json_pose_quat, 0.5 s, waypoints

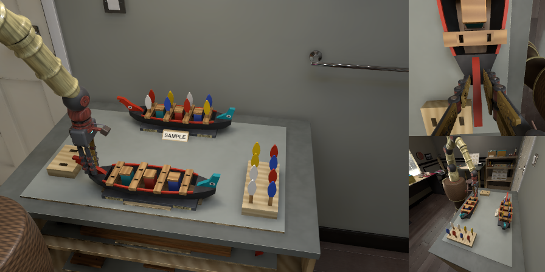R 450 -166 108, -1 0 -100, -100 2 1, 27. Base. Camera -464 -735 966, 79 14 -59, 17 -99 -1
{"arm": {"position": [0.450, -0.166, 0.108], "rotation": [0.004, 0.701, -0.713, -0.003], "gripper": 0.027}, "base": [0.000, 0.000, 0.000]}

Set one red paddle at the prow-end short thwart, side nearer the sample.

{"arm": {"position": [0.452, -0.184, 0.173], "rotation": [0.003, 0.701, -0.713, -0.003]}}
